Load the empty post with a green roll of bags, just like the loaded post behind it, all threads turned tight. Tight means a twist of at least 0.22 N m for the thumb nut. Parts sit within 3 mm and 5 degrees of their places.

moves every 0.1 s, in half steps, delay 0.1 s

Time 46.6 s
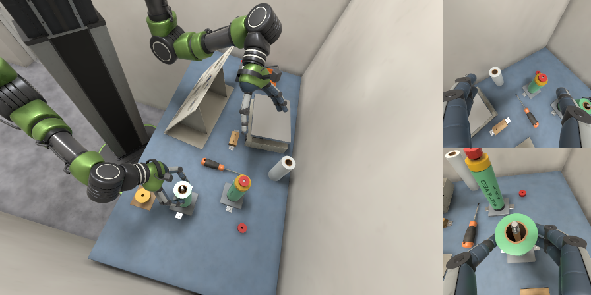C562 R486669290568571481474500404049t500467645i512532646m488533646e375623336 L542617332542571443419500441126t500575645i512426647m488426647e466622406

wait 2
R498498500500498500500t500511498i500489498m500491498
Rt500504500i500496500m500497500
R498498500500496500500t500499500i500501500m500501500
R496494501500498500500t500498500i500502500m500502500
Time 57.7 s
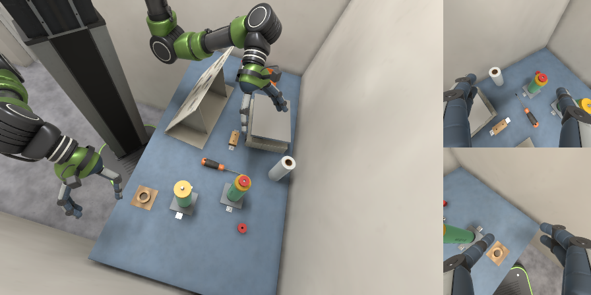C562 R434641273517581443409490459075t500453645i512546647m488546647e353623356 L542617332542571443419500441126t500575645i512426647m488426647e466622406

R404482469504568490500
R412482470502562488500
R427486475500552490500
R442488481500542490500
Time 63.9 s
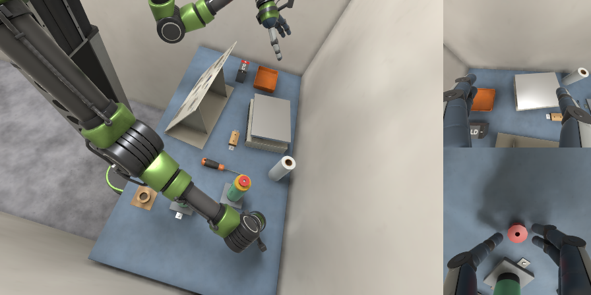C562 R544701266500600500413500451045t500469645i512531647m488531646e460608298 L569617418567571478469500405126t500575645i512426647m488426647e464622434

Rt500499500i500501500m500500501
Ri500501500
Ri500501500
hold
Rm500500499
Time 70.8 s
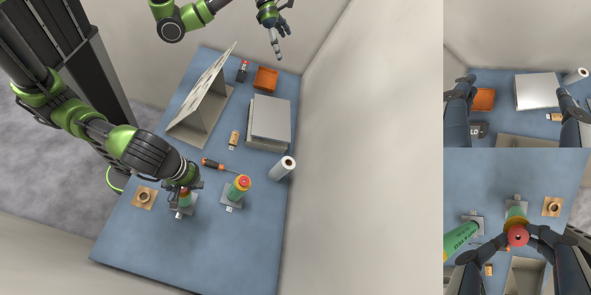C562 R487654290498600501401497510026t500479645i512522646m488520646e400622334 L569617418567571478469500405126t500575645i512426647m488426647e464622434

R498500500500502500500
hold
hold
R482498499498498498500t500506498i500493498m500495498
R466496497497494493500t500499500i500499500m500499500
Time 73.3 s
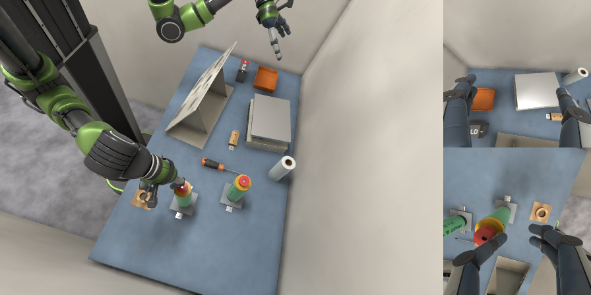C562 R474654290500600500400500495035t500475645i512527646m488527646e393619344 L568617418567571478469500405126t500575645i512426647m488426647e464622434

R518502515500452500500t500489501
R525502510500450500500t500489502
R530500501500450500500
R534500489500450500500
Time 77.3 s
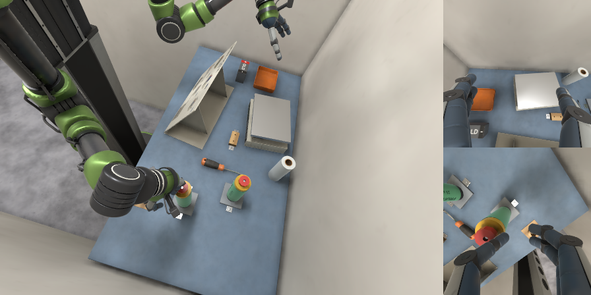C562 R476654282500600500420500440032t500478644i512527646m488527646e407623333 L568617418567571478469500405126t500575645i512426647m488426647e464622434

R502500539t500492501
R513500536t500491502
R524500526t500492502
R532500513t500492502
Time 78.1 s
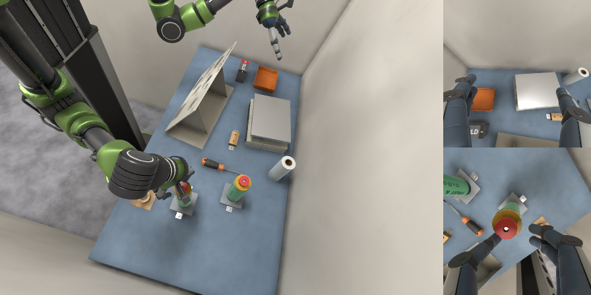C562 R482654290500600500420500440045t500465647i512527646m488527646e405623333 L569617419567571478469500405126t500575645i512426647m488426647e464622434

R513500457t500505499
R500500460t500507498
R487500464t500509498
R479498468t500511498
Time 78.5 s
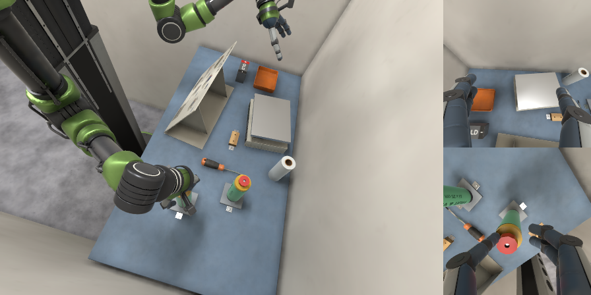C562 R485655283500600500420500440047t500463646i512527646m488527646e410624329 L569617418567571478469500405126t500575645i512426647m488426647e464622434

R471498477t500512498
R463498488t500513498
R459500502t500510498
R459500514t500506499
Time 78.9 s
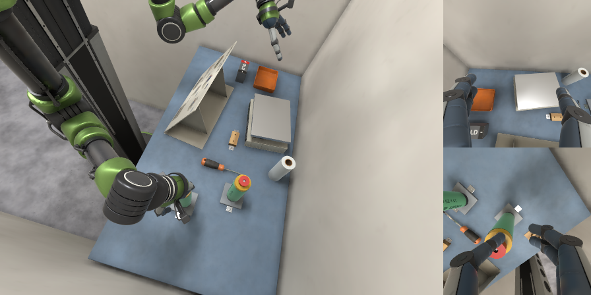C562 R481654279500600500420500441036t500474644i512527646m488527646e411624329 L569617418567571478469500405126t500575645i512426647m488426647e464622434

R464500525t500502500
R472500534t500499501
R482500536t500495501
R492500539t500494501
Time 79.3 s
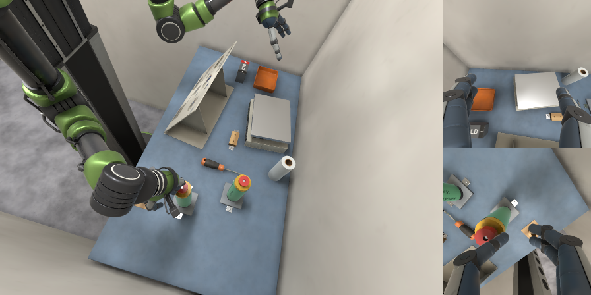C562 R476654283500600500420500440032t500478644i512527646m488527646e407623334 L568617418567571478469500405126t500575645i512426647m488426647e464622434

R502500537t500492502
R513500534t500492502
R522500526t500492502
R532500513t500492501
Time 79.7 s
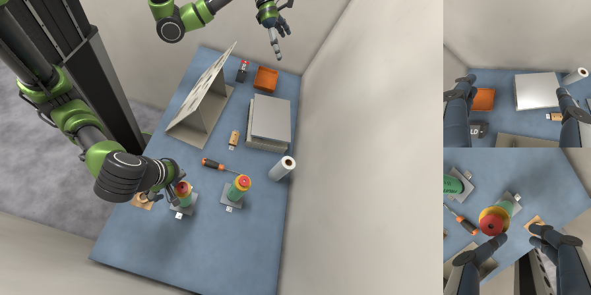C562 R476654289500600500420500440036t500474645i512527646m488527646e403622337 L568617418567571478469500405126t500575645i512426647m488426647e464622434

R537500498t500493501
R539500482
R532500475
R518500476t500501500
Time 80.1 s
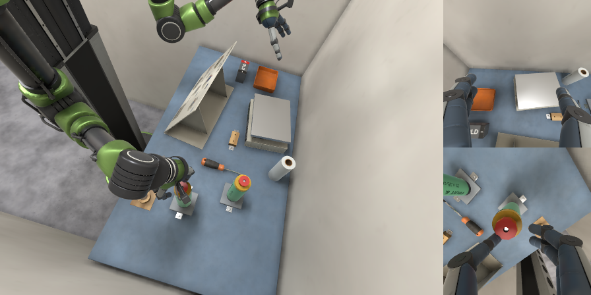C562 R482655290500600500420500440045t500465646i512527646m488527646e405623333 L569617419567571478469500405126t500575645i512426647m488426647e464622434

Rt500504500
Rt500506499
Rt500508499
Rt500510499
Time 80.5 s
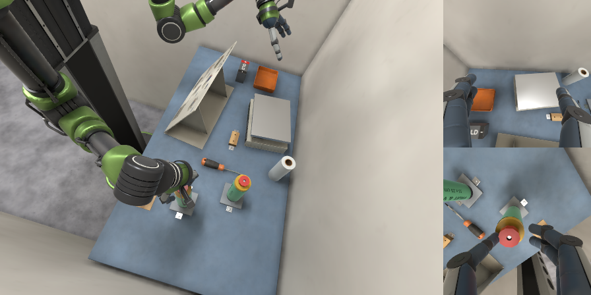C562 R484655288500600500420500440046t500464647i512527646m488527646e408623331 L569617419567571478469500405126t500575645i512426647m488426647e464622434

Rt500511498
Rt500512498
R497500493t500513498
R498500484t500514497
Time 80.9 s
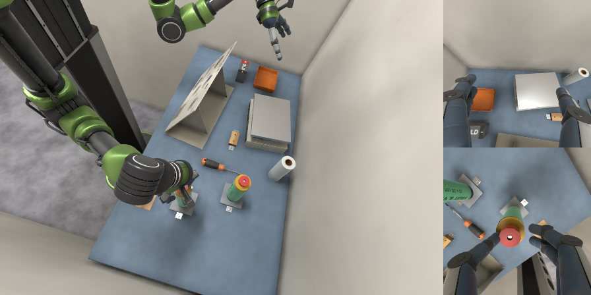C562 R484655288500600500420500440045t500465646i512527646m488527646e408623331 L569617419567571478469500405126t500575645i512426647m488426647e464622434

R502500472500498500500t500515497
R498500461500496500500t500515497
R492500458500496500500t500516496
R482500461500496500500t500517496
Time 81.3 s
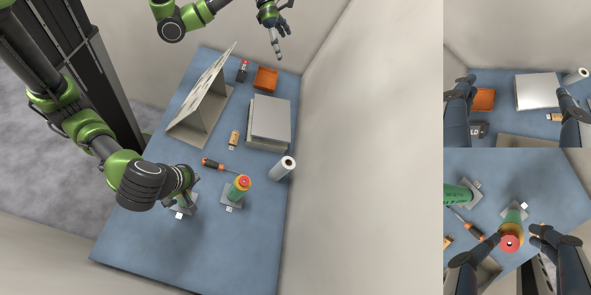C562 R486655284500600500421500439044t500466646i512527646m488527646e410624329 L569618419567571478469500405126t500575645i512426647m488426647e464622434

R472500469500494500500t500517496
R464500482t500513497
R462498494500494500500t500506499
R465498505t500495502
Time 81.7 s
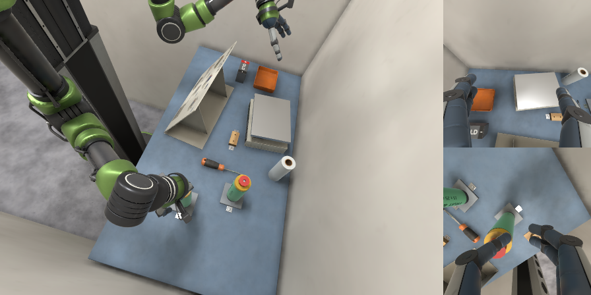C562 R482655279501600500422501437027t500483642i512527646m488527646e411624328 L568617418567571478469500405126t500575645i512426647m488426647e464622434

R468500513500494502500t500489503
R474500522t500489502
R477500531500494500500
R484500538500494500500t500492501
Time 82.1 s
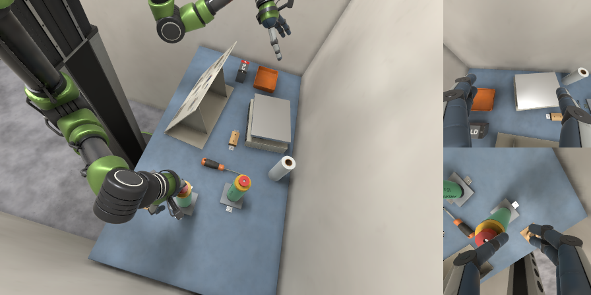C562 R477655281500600500424500435033t500477644i512527646m488527646e409624331 L569617418567571478469500405126t500575645i512426647m488426647e464622434

R492500539t500492502
R504500539500494500500t500491502
R515500533t500491502
R529502523500494500500
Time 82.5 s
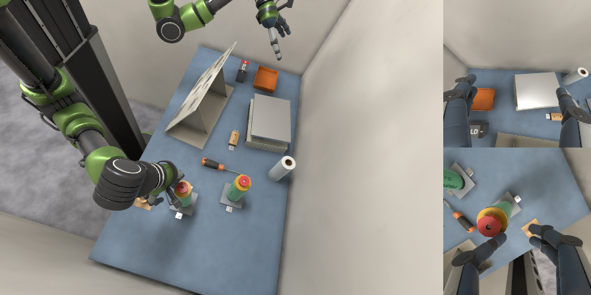C562 R475655286500600500426500433036t500474645i512527646m488527646e405623335 L568617418567571478469500405126t500575645i512426647m488426647e464622434

R539502510t500493501
R548500501500496500500
R555498496500496500500t500498500
R543498497t500501500
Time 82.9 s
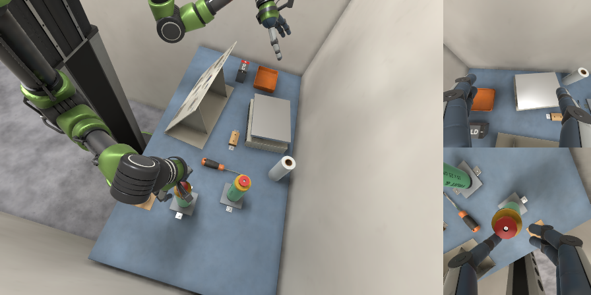C562 R482655290500600500428500430045t500466646i512527646m488527646e407623332 L569617419567571478469500405126t500575645i512426647m488426647e464622434

Rt500503499
Rt500505499
hold
Rt500503500
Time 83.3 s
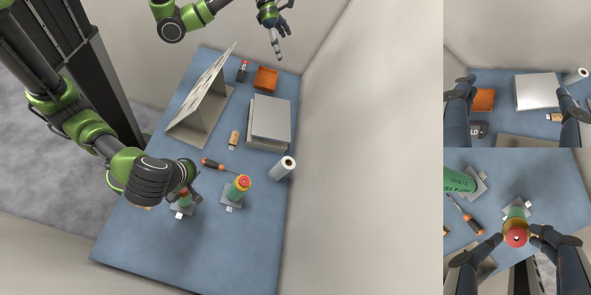C562 R487655289500600500429500430041t500469645i512527646m488527646e410624329 L569617418567571478469500405126t500575645i512426647m488426647e464622434

hold
hold
hold
R498502498
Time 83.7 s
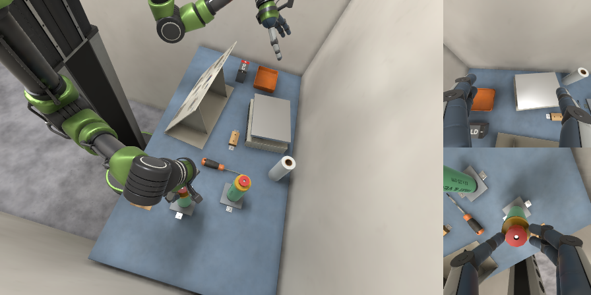C562 R487655289500600500429500430039t500471645i512527646m488527646e410624329 L569617418567571478469500405126t500575645i512426647m488426647e464622434

R498502498
hold
hold
R500500502t500504500i500497500m500496500
R500500502500504500500t500511500i500489500m500489500
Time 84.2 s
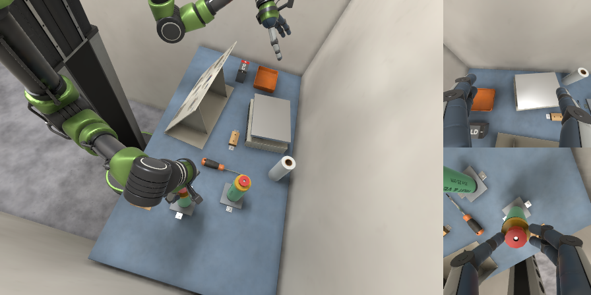C562 R487655289500600500429500430039t500471646i512527646m488527646e410624329 L569617418567571478469500405126t500575645i512426647m488426647e464622434

R500500502500524500500t500508498i500494499m500494499
R500500502500548500500t500518493i500488496m500488496
R498500500500568500500t500528485i500481492m500479491
R498500500500576498500t500530484i500479491m500477490
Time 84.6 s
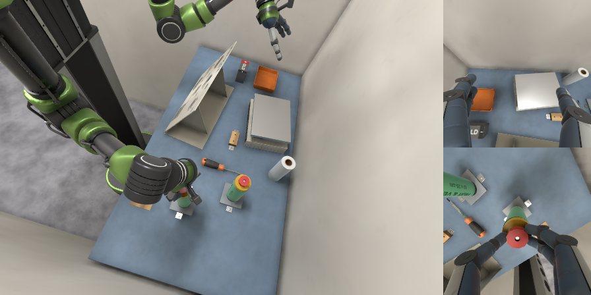C562 R487655289500600500424500434028t500477645i512521646m488522646e409624330 L569617418567571478469500405126t500575645i512426647m488426647e464622434

R496498497498578498500t500531485i500476491m500474490
R496498497498576498500t500530485
R496498497498576500500
R498498498500574498500
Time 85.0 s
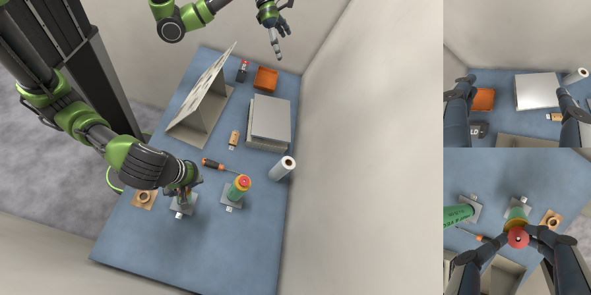C562 R487656289500600500403500477024t500479644i512520645m488521646e403623334 L569617419567571478469500405126t500575645i512426647m488426647e464622434

R498498500500554498500
hold
R498498500t500525489i500481493m500478492
Rt500521492i500484494m500482493
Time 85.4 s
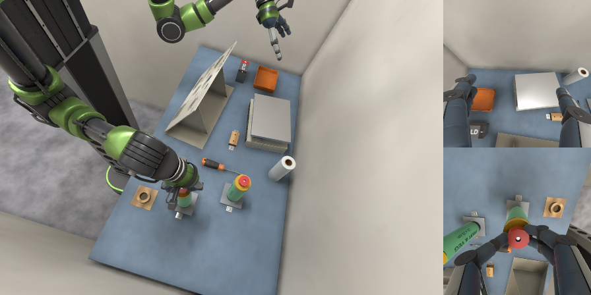C562 R487656289500600500401500510024t500479644i512520645m488521646e399622335 L569617418567571478469500405126t500575645i512426647m488426647e464622434

hold
hold
R498498500498498500500t500511496i500492497m500490497
R498498500500496500500t500501500i500499500m500500501
Rt500499500i500501500m500501500
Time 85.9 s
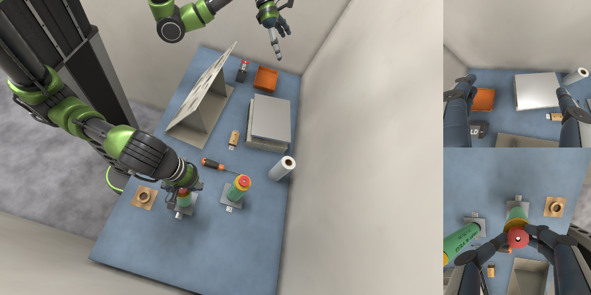C562 R487656289500600500401500511025t500478644i512520646m488521646e399622335 L569617418567571478469500405126t500575645i512426647m488426647e464622434

R498498500500494498500t500498500i500502500m500502500
R498498500500468500500t500497500i500503500m500503500
R498500500500438500500
R498500500500414500500i500502500
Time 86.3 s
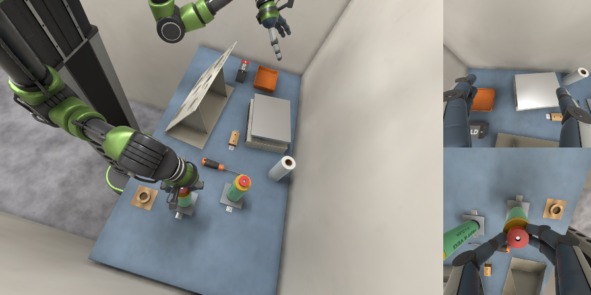C562 R487655289500600500400500501032t500475645i512523646m488525646e399622335 L569617418567571478469500405126t500575645i512426647m488426647e464622434

R498500500500402498500t500499500i500503500m500502500
R498500500500398498500t500498500m500502500
R498498500500402500500
R498498500502430500500
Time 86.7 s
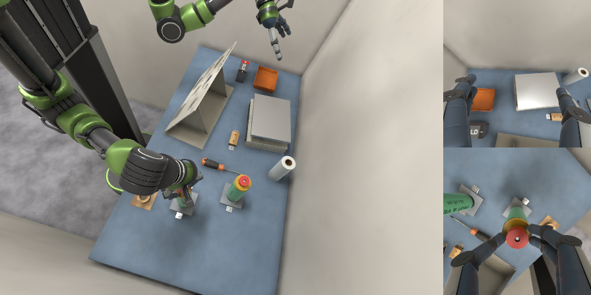C562 R487656289500600500414500448037t500473645i512526646m488527647e405623332 L569617418567571478469500405126t500575645i512426647m488426647e464622434

R498498500502462500500t500499501i500501501
Rt500499501m500501500
hold
Rt500499500
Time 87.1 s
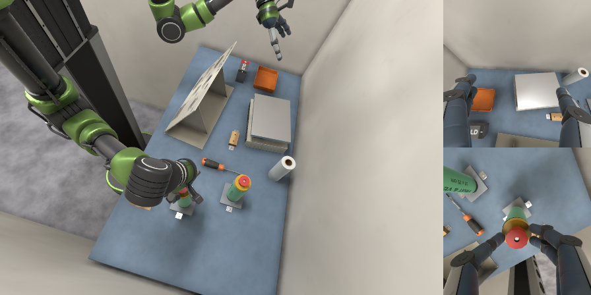C562 R487656289500600500429500430039t500472645i512527647m488527647e410624329 L569617418567571478469500405126t500575645i512426647m488426647e464622434

hold
Rt500509500i500491500m500492500
Rt500504499i500497499m500497499
Rt500514495i500488496m500489497
Rt500525489i500481493m500481493
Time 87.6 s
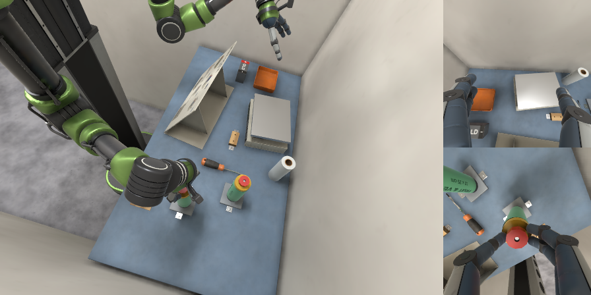C562 R487656289500600500429500430031t500475646i512523647m488524646e410624329 L569617418567571478469500405126t500575645i512426647m488426647e464622434

Rt500532484i500476490m500475490
Ri500479492
R496496499500514500500i500479492m500475491
R496496499500536500500m500475490
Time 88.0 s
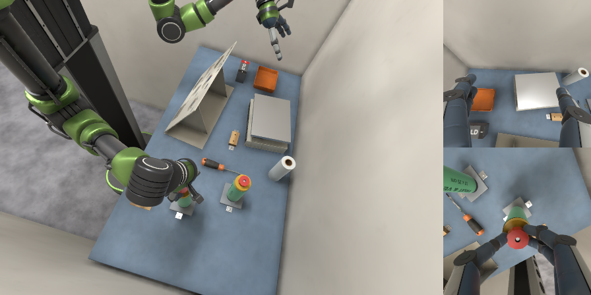C562 R487656289500600500429500430024t500479644i512518645m488522645e410624329 L569617419567571478469500405126t500575645i512426647m488426647e464622434

R496496499500560500500
R498496500498572498500
R498496500498578498500
R498496500498578498500
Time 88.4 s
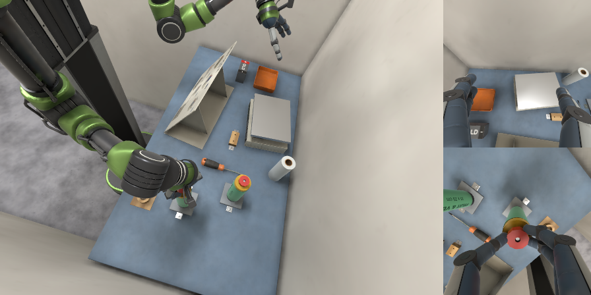C562 R487656289499600500410499456024t500479644i512518645m488521645e406623331 L569617418567571478469500405126t500575645i512426647m488426647e464622434

R498496500500578498500
R498496500500578498500
R498496500500564498500
R498496500498540498500
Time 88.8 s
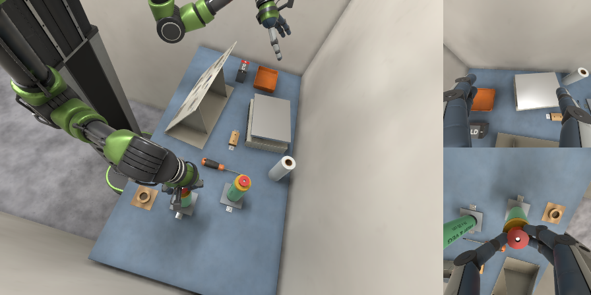C562 R487656289499600500400499499024t500479644i512518645m488522645e401622335 L569617418567571478469500405126t500575645i512426647m488426647e464622434

hold
hold
hold
hold
R498496500500498500500t500516494i500489496m500487496
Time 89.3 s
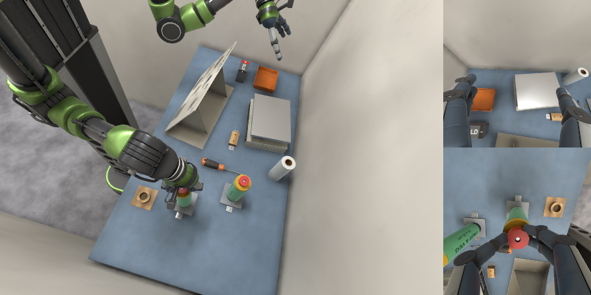C562 R487656289500600500401500511024t500479644i512518645m488522645e398622335 L569617418567571478469500405126t500575645i512426647m488426647e464622434

R498496500500496500500t500499500i500499500m500499500
Rt500499500i500501500m500501500
R498496500500492498500t500498500i500502500m500502500
R498498500500468498500t500497500i500503500m500503500
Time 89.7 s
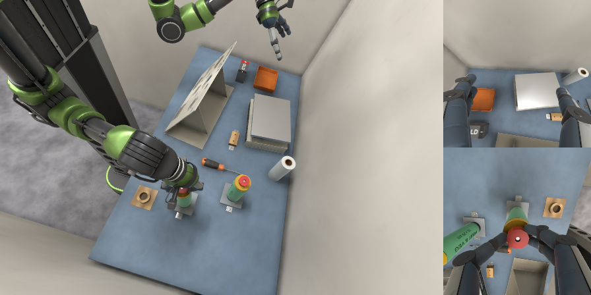C562 R487656289500600500400500509029t500476644i512520646m488524646e399622335 L569617418567571478469500405126t500575645i512426647m488426647e464622434

R498500502500438500500t500498500
R498502502500414500500m500501500
R500500500500404500500t500499500i500504500m500501500
R498500500502400500500
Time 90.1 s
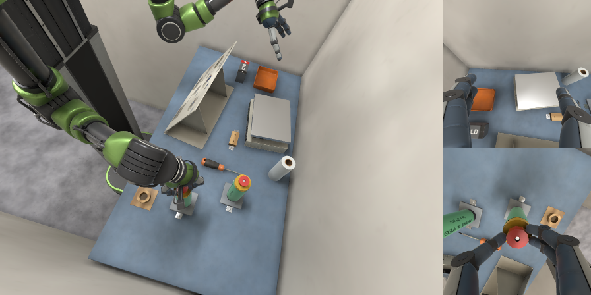C562 R487656289500600499403500475033t500474644i512523646m488526646e402622334 L569617419567571478469500405126t500575645i512426647m488426647e464622434

R498498500502402500500t500499501
R498498500502428500500t500498501i500502500m500501500
Ri500502501
hold
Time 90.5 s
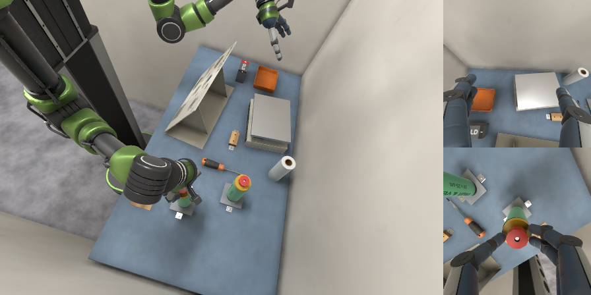C562 R487656289500600500425500434037t500473645i512526646m488527646e409624330 L569617418567571478469500405126t500575645i512426647m488426647e464622434

Rt500499500
hold
Rm500501500
Rt500508501i500491500m500492501
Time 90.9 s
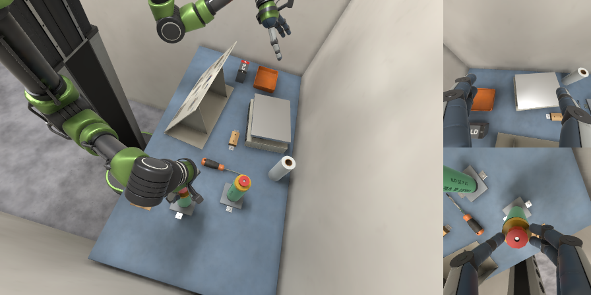C562 R487656289500600500429500429039t500471645i512528647m488527646e410624329 L569617418567571478469500405126t500575645i512426647m488426647e464622434

Rt500503500i500497500m500498500
Rt500514496i500489497m500489497
Rt500500499i500495500m500495500
Rt500499501m500501501
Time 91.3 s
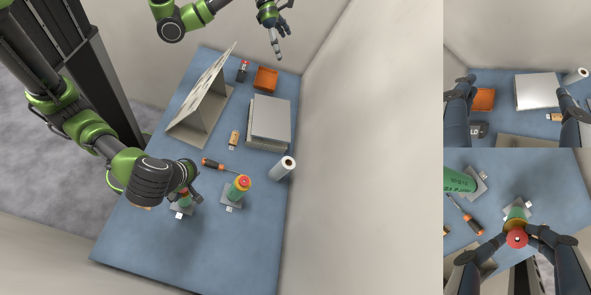C562 R487656289500600500429500430027t500477645i512520646m488522646e410624329 L569617418567571478469500405126t500575645i512426647m488426647e464622434

Rt500507498i500497499m500496499
Rt500521492i500487495m500485495
Rt500532484i500479490m500476490
R498498500500514500500t500532483i500478490m500475489
R496498499500536500500t500532484i500477490m500474489
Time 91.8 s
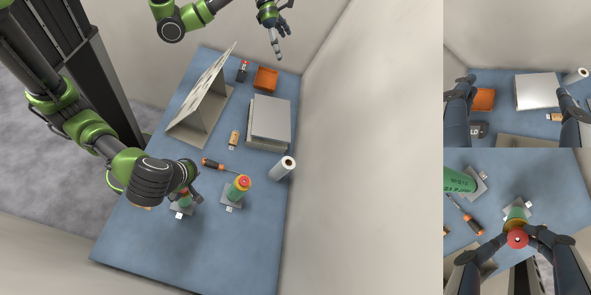C562 R487656289500600500429500430024t500478644i512518645m488521646e410624329 L569617418567571478469500405126t500575645i512426647m488426647e464622434

R496498499498560498500
R496498499498572498500t500531485
R496498499500576498500
R496498499500578498500
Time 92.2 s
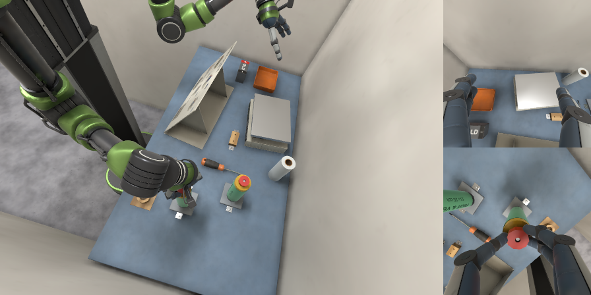C562 R487656289500600500410500456024t500479644i512518645m488521646e406623332 L569617418567571478469500405126t500575645i512426647m488426647e464622434

R498498500500578498500
R498496500498578498500
R498496500498564498500
R498496502498542498500
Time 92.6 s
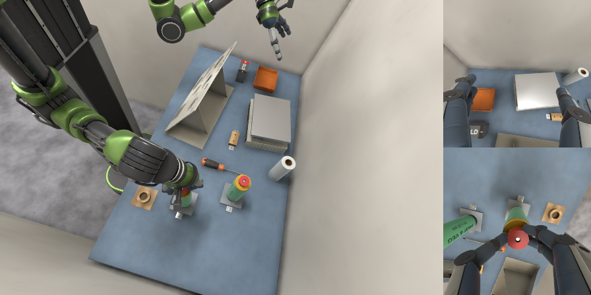C562 R487656289500600500400500493024t500479644i512518645m488521646e401622335 L569617418567571478469500405126t500575645i512426647m488426647e464622434

hold
hold
hold
hold
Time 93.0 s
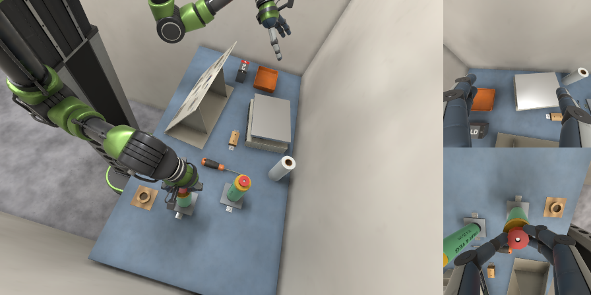C562 R487656289500600500401500511024t500479644i512518645m488521646e398622335 L569617418567571478469500405126t500575645i512426647m488426647e464622434

R500496500500510500500
R500496500500518500500
R500496500500518500500
hold
hold
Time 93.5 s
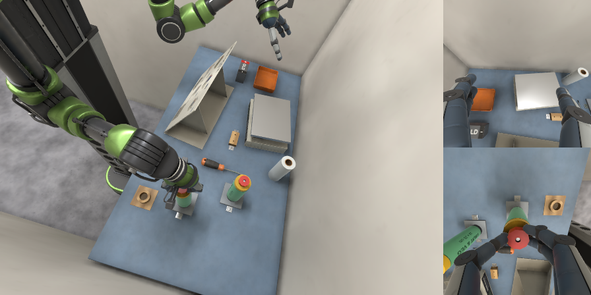C562 R487656289499600500401499516024t500479644i512518645m488522646e398622335 L569617418567571478469500405126t500575645i512426647m488426647e464622434

hold
hold
R498496502500500498500t500516494i500488496m500485495
R498496502500498498500t500499500i500499500m500499500
Rt500499500i500501500m500501500
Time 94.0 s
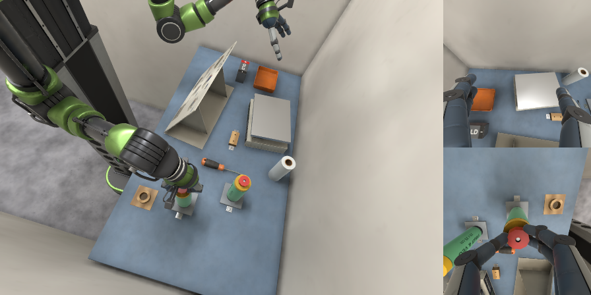C562 R487656289500600500402500519025t500479644i512518646m488522646e398622335 L569617418567571478469500405126t500575645i512426647m488426647e464622434

R498498502500492500500t500498500i500502500m500502500
R498498502500466500500t500497500i500503500m500503500
R498500502500432500500
R498500500500406500500i500502500
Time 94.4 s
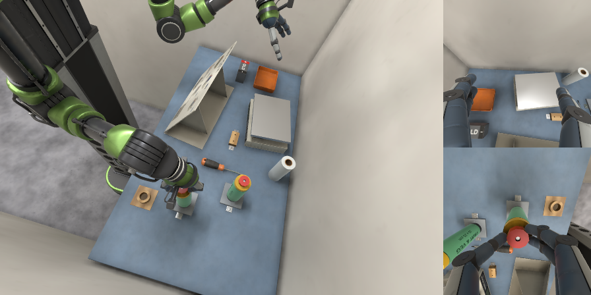C562 R487656289500600500401500513030t500476644i512521646m488525646e398622335 L569617418567571478469500405126t500575645i512426647m488426647e464622434

R500500500500392498500i500502500
R500498500500388498500
R498498500500392498500
R498498500500422500500t500499500i500503500m500501500
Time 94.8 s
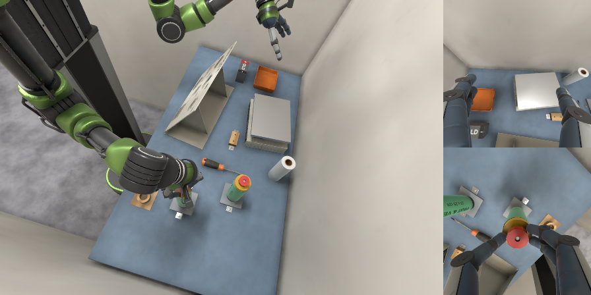C562 R487656289500600500410500457034t500474644i512524646m488526647e405623332 L569617419567571478469500405126t500575645i512426647m488426647e464622434

R498498500502458500500t500498501i500503500
Rt500498501i500503500m500501500
Rt500498501
hold
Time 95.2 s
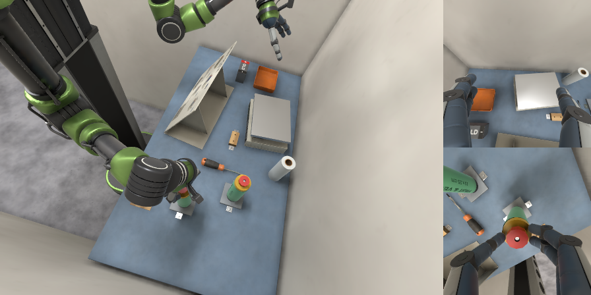C562 R487656289500600500429500429038t500472645i512527646m488527647e410624329 L569617418567571478469500405126t500575645i512426647m488426647e464622434

Ri500501500
Rt500508500i500492500m500492500
Rt500503500i500498500m500498500
Rt500514495i500490497m500489497
Rt500525489i500482494m500481493
